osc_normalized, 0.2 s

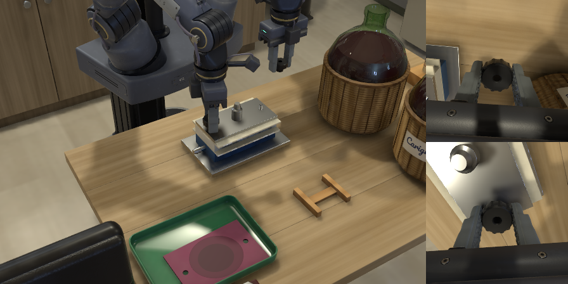R 493 -269 100, 0 0 -100, 83 -56 0, 34. L 470 -10 123, 0 0 -100, 22 98 0, 34. Camera 1163 -922 835, -54 53 -65, 70 71 0

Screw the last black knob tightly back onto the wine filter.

[-0.005, 0.000, -0.001, -0.001, 0.001, -0.681, 0.60, 0.000, 0.000, 0.000, 0.000, 0.000, 0.000, 0.56]
